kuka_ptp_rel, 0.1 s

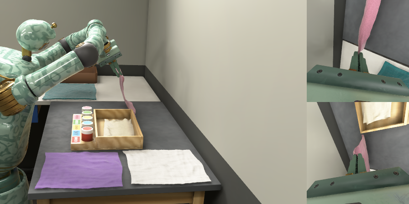R joints 142 -3 -87 80 -128 114 -44, 573 86 210, 51 0 -86, -86 0 -51, 3. L joints 136 59 -80 113 -130 118 103, 577 282 211, 50 0 -86, -86 1 -50, 3. Torso joints 113. Base. Camera 396 -1543 585, 20 93 -29, 98 -19 6

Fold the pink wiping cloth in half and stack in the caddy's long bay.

R: PTP_REL {A1 1.63, A2 0.42, A3 0.48, A4 1.23, A5 -1.39, A6 0.56, A7 0.40}
R: GRIP(1.8)
L: PTP_REL {A1 1.05, A2 0.48, A3 1.18, A4 1.26, A5 -0.64, A6 -0.39, A7 0.97}
L: GRIP(1.7)
